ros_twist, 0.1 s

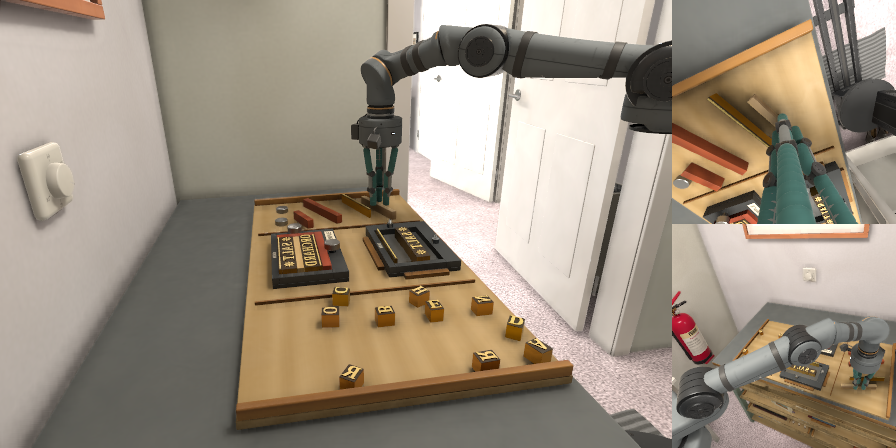R 651 -325 846, 0 0 -100, -83 -55 0, 20. Base. Camera 653 690 1182, 10 -92 -37, -100 -9 -3

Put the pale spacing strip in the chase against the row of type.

twist: {linear: {x: -0.014, y: 0.045, z: 0.055}, angular: {x: 0.00, y: 0.00, z: -0.04}}
gripper: {position: 0.014}
cmd_vel: {linear: {x: 0.000, y: 0.000}, angular: {z: 0.00}}
